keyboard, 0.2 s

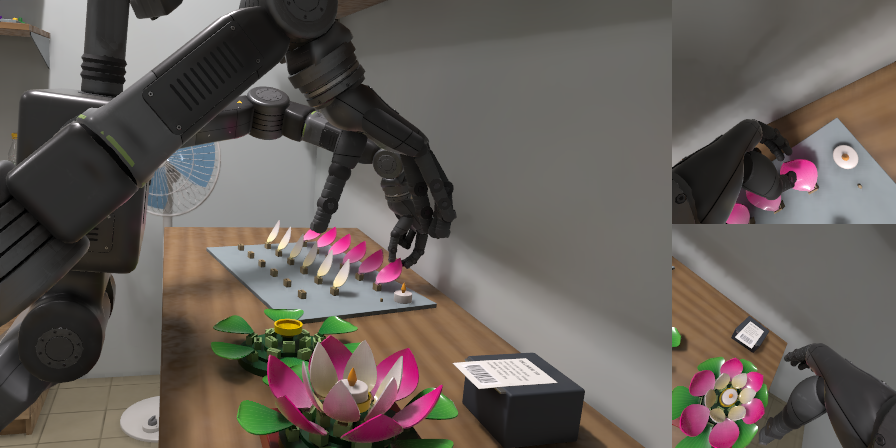R 49 123 610, 0 100 0, 97 0 25, 96, tips 15 -12 123, 21 106 124, 4 106 125, -13 107 122, -28 104 102. L 164 348 1321, -31 94 -16, -84 -34 -42, 22, tips 15 -28 124, 24 -65 125, 6 -65 125, -10 -40 66, -22 -39 59. Base. Camera 425, 1 21 98, 100 -6 0

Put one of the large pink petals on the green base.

L> a1 f7
